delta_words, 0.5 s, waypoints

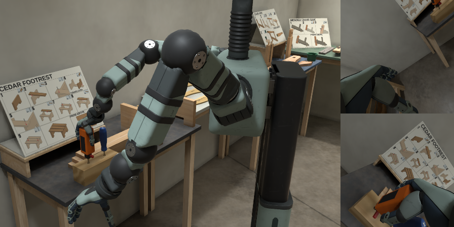R -317 657 1308, -1 100 1, -77 -1 64, 63, tips 12 2 105, 18 78 105, 3 78 105, -11 79 102. L -184 613 776, 0 100 -1, 96 0 -29, 81, tips 13 11 103, 18 -89 104, 3 -89 105, -11 -90 102. Base. Camera 832, 1 38 92, 100 -2 0

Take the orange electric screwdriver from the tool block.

R down 4 tipaway 0 close 7t500504499i500495500m500495500r500493500 L right 0t500500500i500500500m500500500r500500500 B500500500
